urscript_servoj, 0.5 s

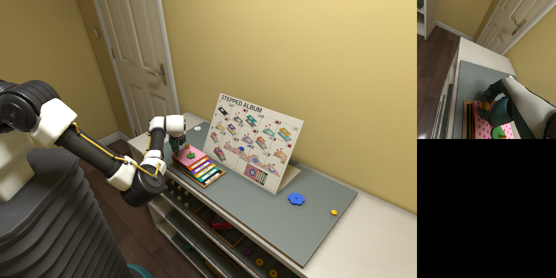R joints -4 39 106 46 -62 -11, 425 -370 885, -1 0 -100, 94 33 -1, 12, tips 15 33 124, 24 60 125, 6 61 125, -10 40 60, -21 40 55. Torso joints 440. Base. Camera -468 -675 1558, 82 14 -56, 11 -99 -8
servoj([-0.0775, 0.6772, 1.8421, 0.7989, -1.0755, -0.1889])
rq_move(222)
set_thumb([0.015, 0.033, 0.124])
set_index([0.024, 0.060, 0.125])
set_middle([0.006, 0.061, 0.125])
set_ring([-0.010, 0.040, 0.060])
set_little([-0.021, 0.040, 0.055])
set_torso([0.440])
set_base([0.000, 0.000, 0.0000])

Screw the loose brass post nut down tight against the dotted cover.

servoj([-0.0119, 0.2727, 1.8297, -0.1533, -1.3239, 0.7404])
rq_move(255)
set_thumb([0.017, 0.051, 0.118])
set_index([0.022, 0.051, 0.122])
set_middle([0.006, 0.051, 0.121])
set_ring([-0.010, 0.041, 0.057])
set_little([-0.021, 0.041, 0.052])
set_base([0.000, 0.000, -0.0001])
